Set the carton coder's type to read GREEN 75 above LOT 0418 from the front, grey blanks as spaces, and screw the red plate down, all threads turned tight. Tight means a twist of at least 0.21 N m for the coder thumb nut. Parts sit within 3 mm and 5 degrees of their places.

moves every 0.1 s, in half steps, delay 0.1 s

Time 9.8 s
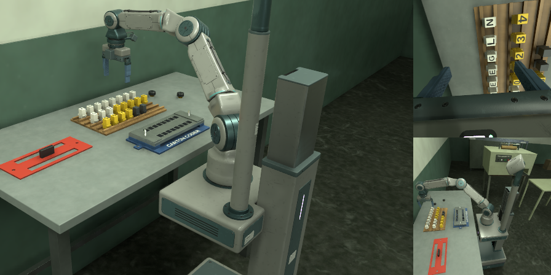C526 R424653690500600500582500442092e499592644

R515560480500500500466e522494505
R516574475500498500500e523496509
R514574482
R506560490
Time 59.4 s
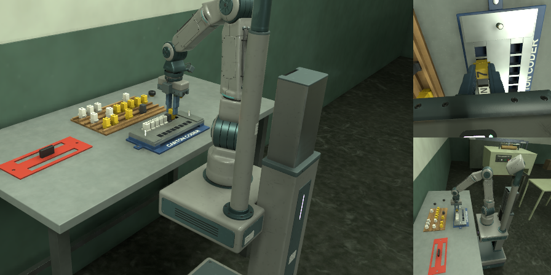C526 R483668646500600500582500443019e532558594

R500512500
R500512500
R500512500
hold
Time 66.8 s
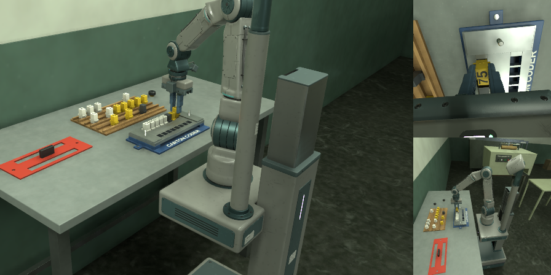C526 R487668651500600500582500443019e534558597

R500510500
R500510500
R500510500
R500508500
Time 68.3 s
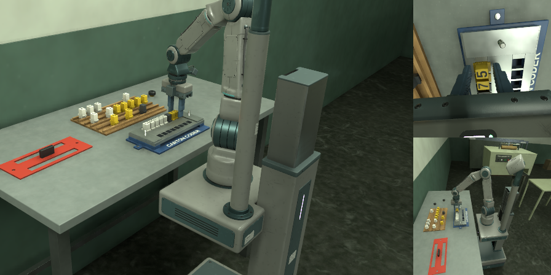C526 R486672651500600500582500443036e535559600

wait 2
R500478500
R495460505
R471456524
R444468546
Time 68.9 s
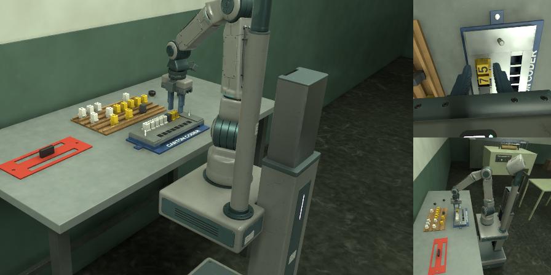C526 R486666651500600500582500443036e534558597

R425482561
R420494564
R418500565
R418502567
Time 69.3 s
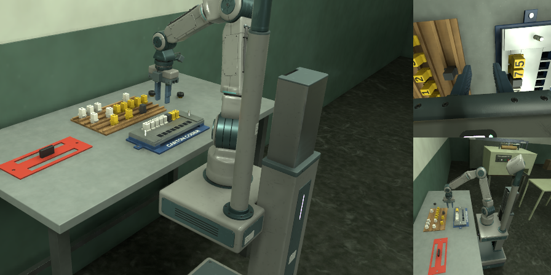C526 R471663663500600500582500443036e534563613

R420500564500500500500
R419500562
R420502564
R420502564
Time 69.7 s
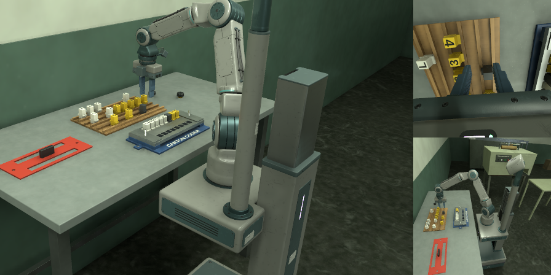C526 R454663676500600499582499443036e526573631

R421502564e443562560
R427504560
R438510549
R452516537
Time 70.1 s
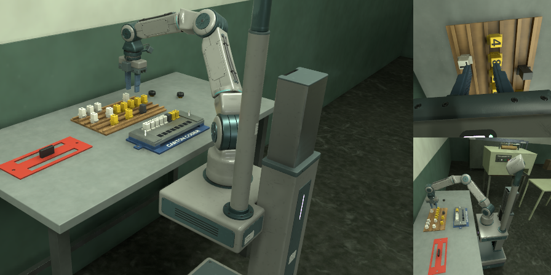C526 R438664689500600499582499443036e514585644

R471518522
R485518512
hold
hold
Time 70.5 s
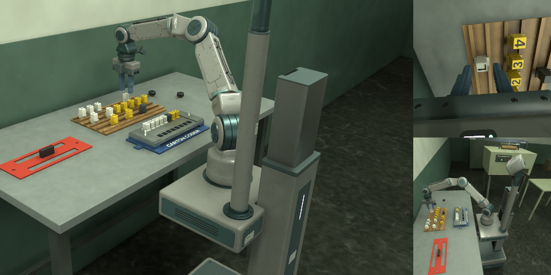C526 R433667693500600500582500443036e507592648

hold
hold
hold
R499516498
R499532496
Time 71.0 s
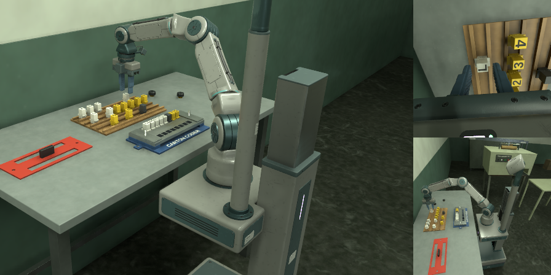C526 R433667693500600500582500443036e507592648

R499536498
R499524498
R500512500
hold
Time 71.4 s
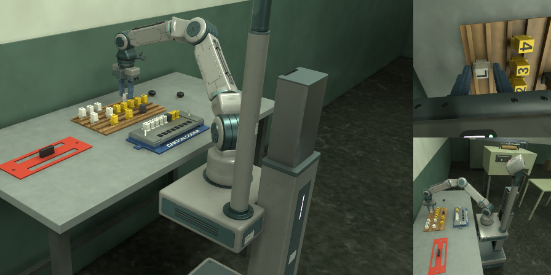C526 R433673693500600500582500443036e506594649

hold
R500498500500500500476
hold
hold
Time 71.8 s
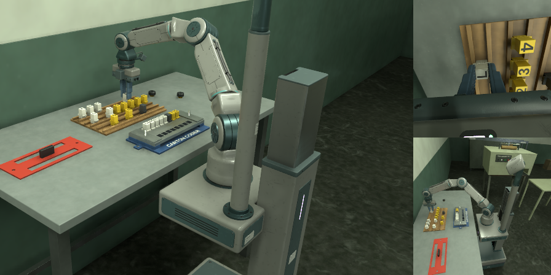C526 R433674693500600500582500443019e506594649

hold
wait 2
R500478500500500500490
R501452498
R508428483
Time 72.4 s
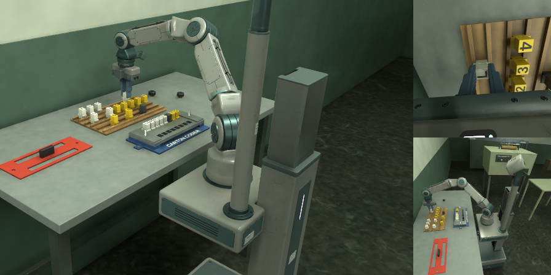C526 R433671693500600500582500443019e506593649

R520422464
R533440436
R544468414e552434447
R551490402e555436442
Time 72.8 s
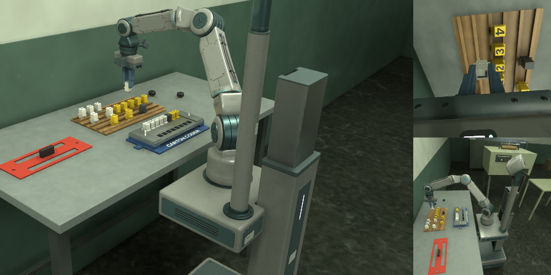C526 R437658683500600500582500443019e511584642

R551498402
R551500400
R551500400
R551498400
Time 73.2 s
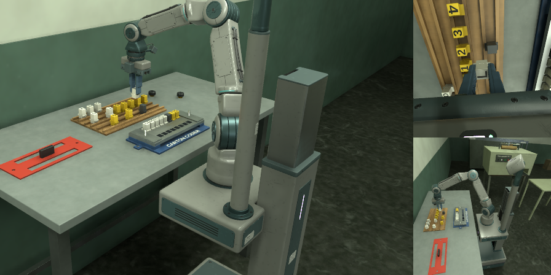C526 R448658664500600500582500443019e522571628

R551498402
R551498402
R551498402
R551498400
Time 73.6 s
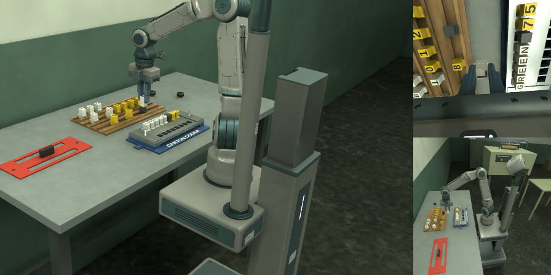C526 R459657643500600500582500443019e528561608

R551498400
R549500403
R549500403
R548506407
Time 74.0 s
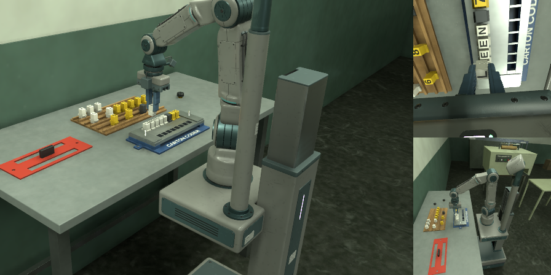C526 R469658623500600500582500443019e527557577

R543514417500500500500e510524380
R527532445e507514440
R514544476e499502496
R505540495
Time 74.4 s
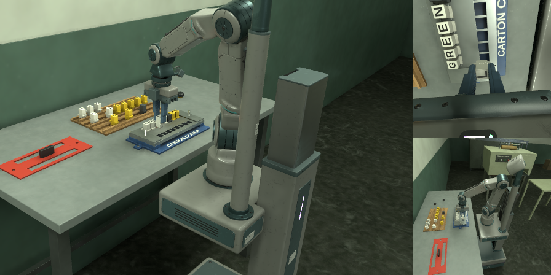C526 R476662609500600501582500443019e528561552

R502524499
R499510498
hold
hold
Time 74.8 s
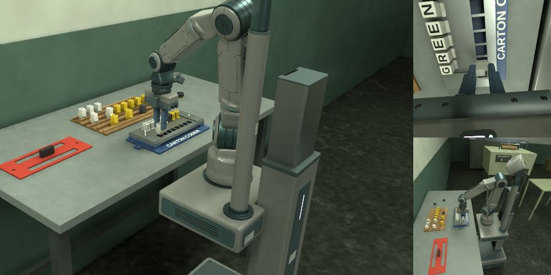C526 R477667608500600500582500443019e528560556

hold
R501502502
R502506501
R502510501
R501510502
R501508502
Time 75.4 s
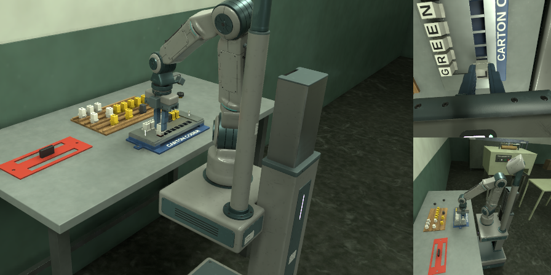C526 R477668609500600500582500443019e528560557

R500508500
R499510498
R500510500
R501510502
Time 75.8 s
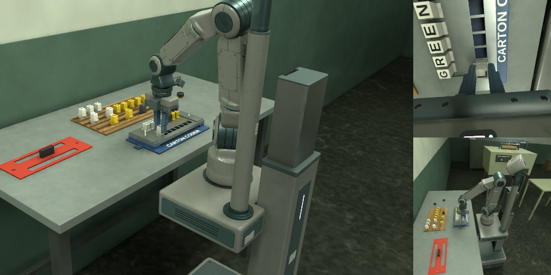C526 R477670609500600500582500443019e527559559

R500510500
R500508500
hold
hold
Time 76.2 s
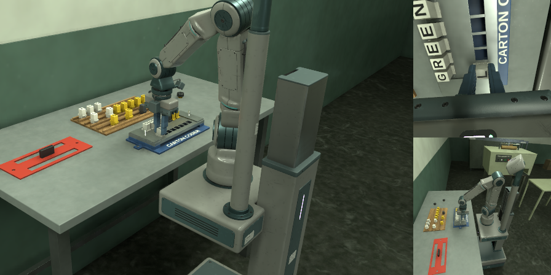C526 R477672609500600500582500443019e527559562

hold
R500500500500500500517
hold
hold
hold
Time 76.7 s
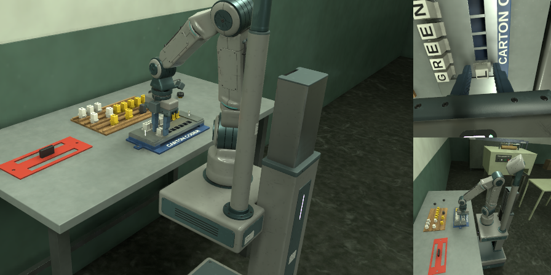C526 R477672609500600500582500443036e527559562

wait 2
R501478502
R493458504e503508464
R465454515e495500503
R433468530e486488568
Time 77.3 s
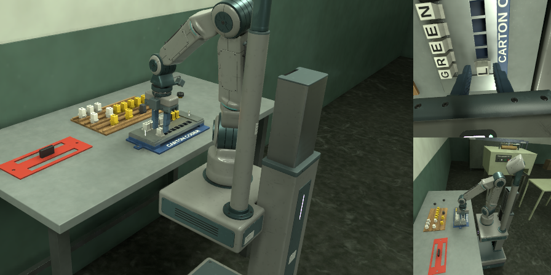C526 R477668609500600500582500443036e528559558

R423484537498500499500e490484620
R428494533
R427498531e517504686
R417498538e499522688
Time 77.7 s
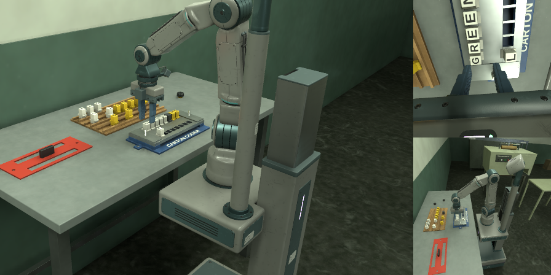C526 R463663615501600500582499443036e527557579

R407502539
R401504542
R404504543
R406502543
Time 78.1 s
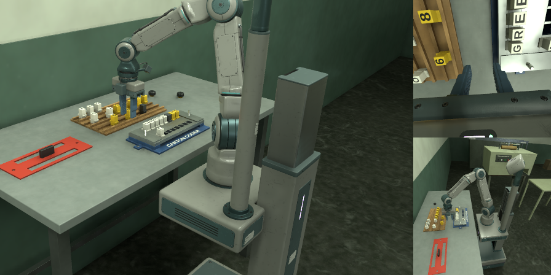C526 R445663623501600500582499443036e522564612

R406500543501500502500
R409502540
R415506539
R429510531
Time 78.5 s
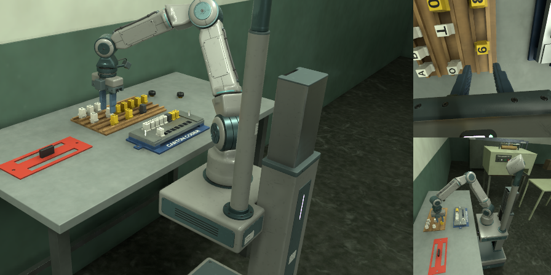C526 R425663631501600500582499443036e508574626

R448514524
R471516514
R485516506
hold
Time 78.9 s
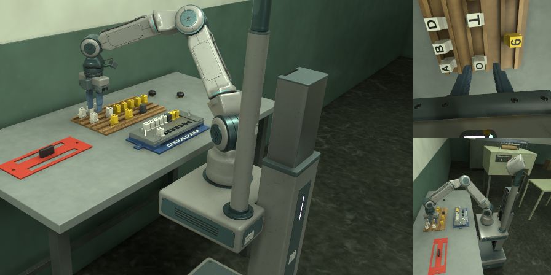C526 R414666636500600499582499443036e498581631

hold
hold
R500500500
hold
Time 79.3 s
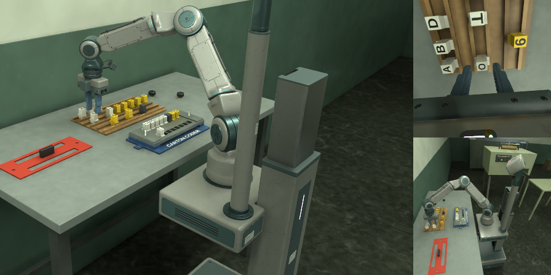C526 R413667637500600500582500443036e497582631

R501512502
R502528501e495512514
R500534500
R500526500
R500514500
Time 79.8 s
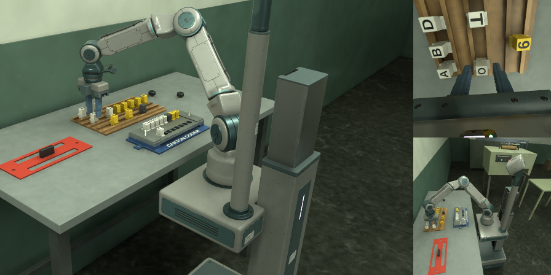C526 R413672637500600500582500443036e497583633

hold
R500502500
R500500500500500500476
hold
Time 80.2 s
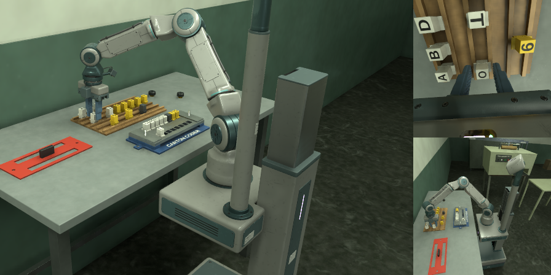C526 R413674637500600500582500443036e496584633

R500500500
hold
hold
R500500500500500500490
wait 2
R500476500
R504452499
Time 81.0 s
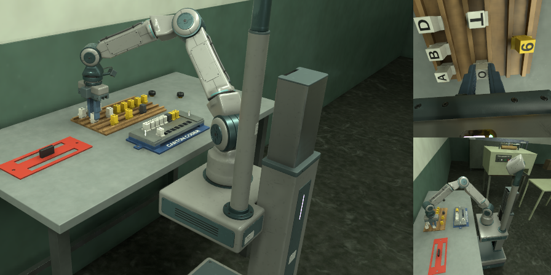C526 R413674637500600500582500443019e496584633

R517428494
R536424489
R564442477
R589470469
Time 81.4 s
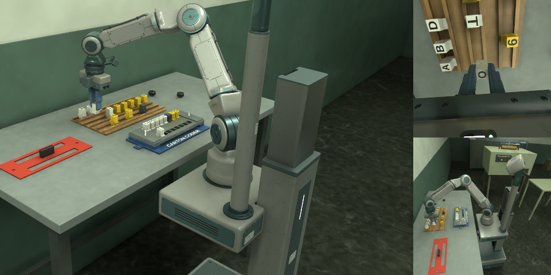C526 R417661636500600500582500443019e501578629

R600490464
R604496463e581448438
R604498463e577452424
R602498463e569454406
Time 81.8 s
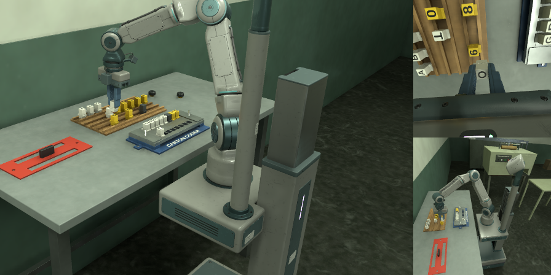C526 R436658629500600500582500443019e517567618

R590498466
R581498471
R576500474
R574500475e480494317
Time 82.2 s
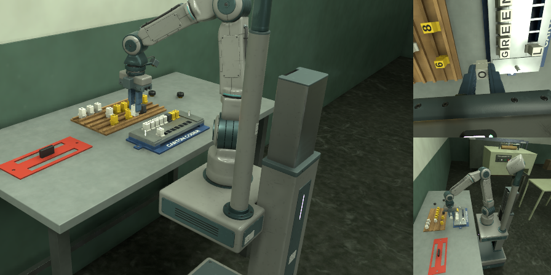C526 R455657622500600500582500443019e528558596

R574500473e480508334
R577502472
R584510472
R570524476
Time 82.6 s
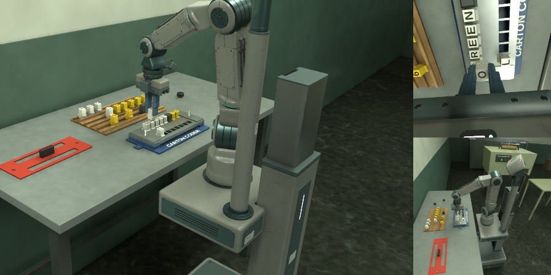C526 R470658617500600500582500443019e526559562

R542538485
R515542494
R502532499e494496516
R500518500e494498508
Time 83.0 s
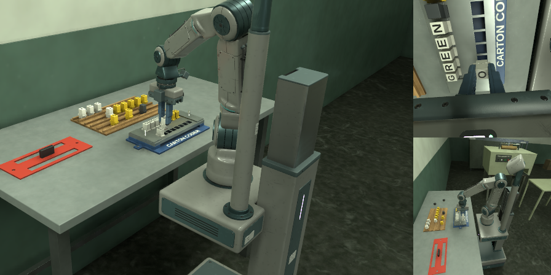C526 R480665613500600499582499443019e527560556

Re498500501
hold
hold
hold
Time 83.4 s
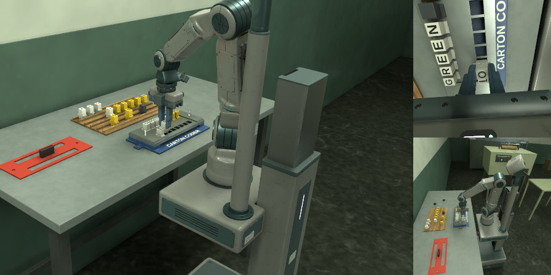C526 R480667613500600499582499443019e526560557

R501502502502500501500
R501506502
R500510500
R500512500
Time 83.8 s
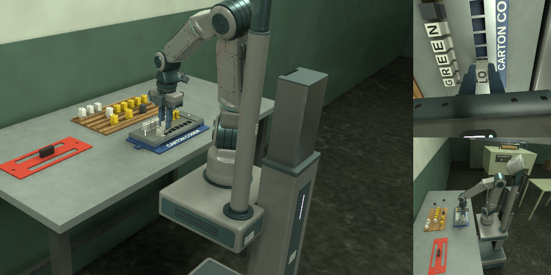C526 R480668614500600500582501443019e526560557

R500512500
R500512500
R500514500
R500514500
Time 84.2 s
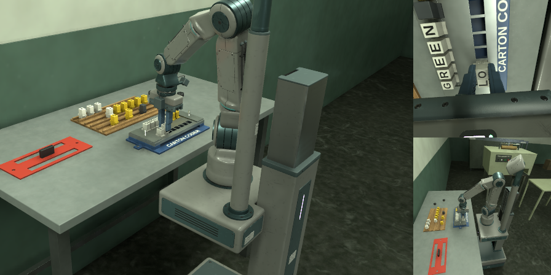C526 R480670614500600500582500443019e526559559

R500510500
hold
hold
R500500500500500500517
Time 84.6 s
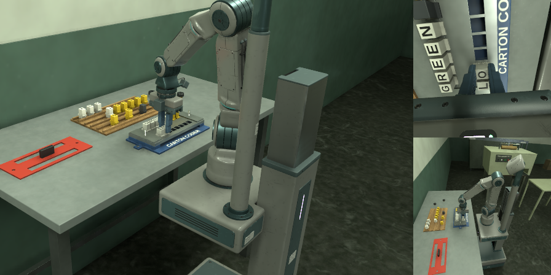C526 R480672613500600500582500443019e526559562

hold
hold
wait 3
R499478502
R493458506500504500500
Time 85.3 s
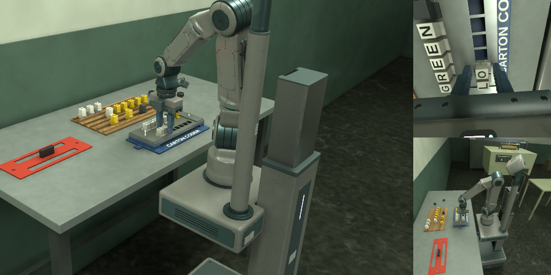C526 R480672613500600500582500443036e526559562

R468454521500528500500
R446468539500554500500e476492543
R446484541498556501500e475490556
R465494526498544501500
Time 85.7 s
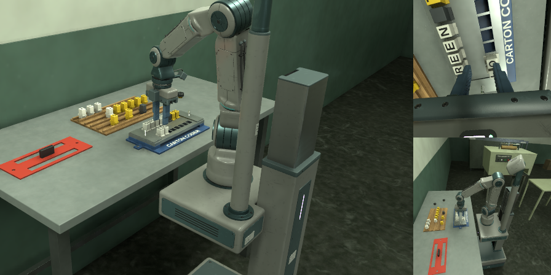C526 R474664617500600501570500429036e525559562

R477498514500534500500
R479500514500532500500
R479500516500530500500
R481502515500530500500e530494585
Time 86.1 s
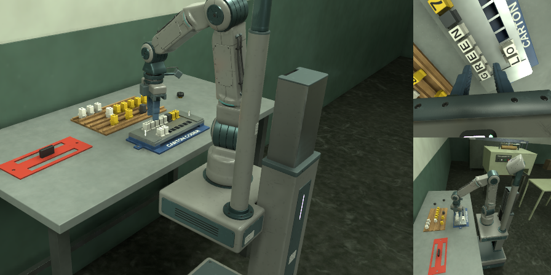C526 R468663622500600500548500412036e523558571

R479500516500530500500e558498628
R473498517499538502500e556508638
R461500525499554502500e524518624
R450502531500570500500e492520597
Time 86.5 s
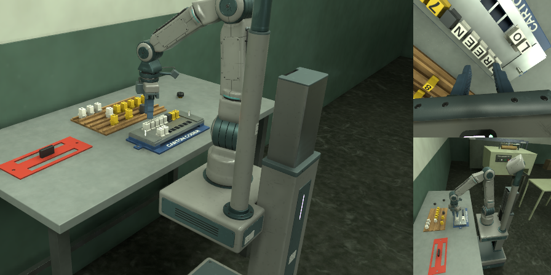C526 R464663625500600500527500404036e531558593

R444502539499582498500e469522578
R434500548500600500500e455524567
R423500555500616500500e444528562
R418502558500622500500e435532554
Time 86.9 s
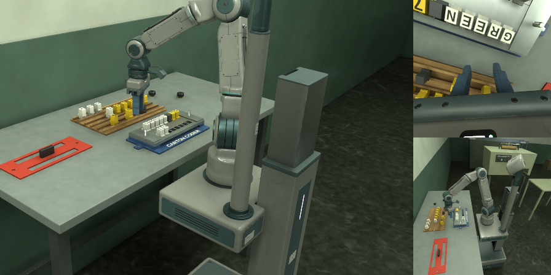C526 R452663633500600500471500404036e527562611

R418502558500624500500e431534545
R419500556500624500500e431534536
R423502553501624502500e431534530
R433508546501624502500
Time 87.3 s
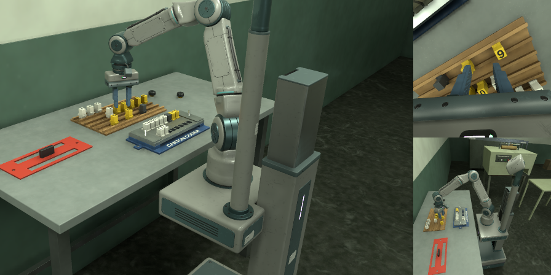C526 R436663645501600500408501460036e513569621

R451514535501620502500
R471516522501604502500
R486516510500580500500
R495508503500544500500
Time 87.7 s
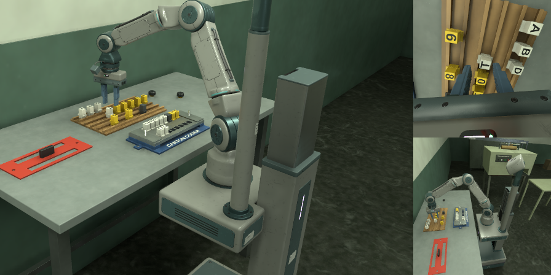C526 R425666652500600500408500539036e501574623

R498504501500516500500
R500500500
hold
R500504500
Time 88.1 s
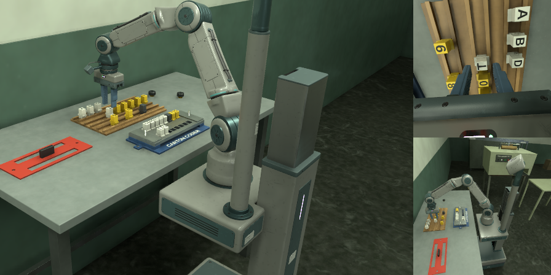C526 R424667652500600500418500557036e500575622

R499518498
R501534498
R501534498
R500524500
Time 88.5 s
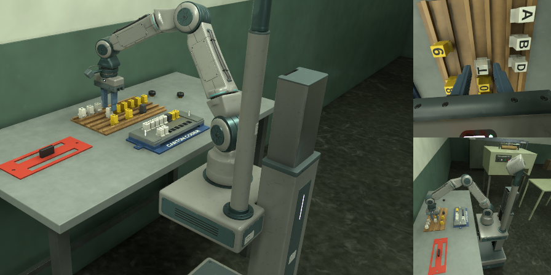C526 R424672652500600500418500557036e499576623

hold
hold
R500500500501500502476
Re505500505
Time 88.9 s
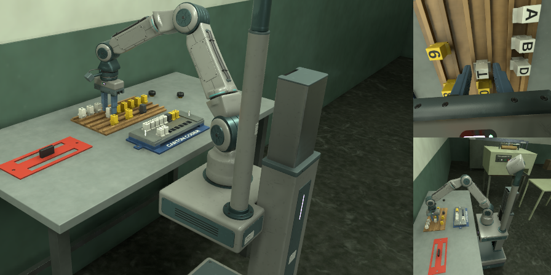C526 R424674652500600500418500557033e498576624

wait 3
R500500500500500500490
hold
hold
R500476500
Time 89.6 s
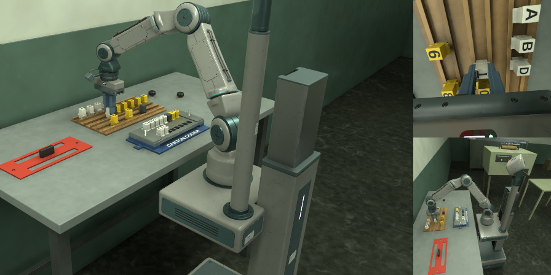C526 R424674652499600500418500557019e499576624

R502452499500496500500
R511430493502470499500
R523428486502440499500
R545444474500408500500
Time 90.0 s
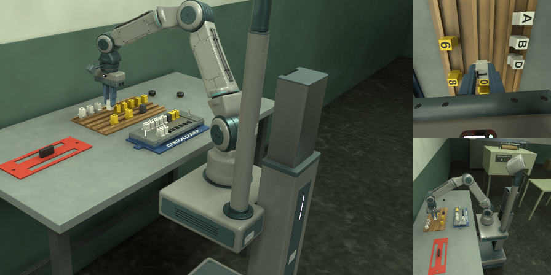C526 R425664651500600501411499545019e501574622

R565466463499388498500e567466479
R577486455499378498500e572468473
R579496455500378500500e567468464
R579500455500378500500e563470455
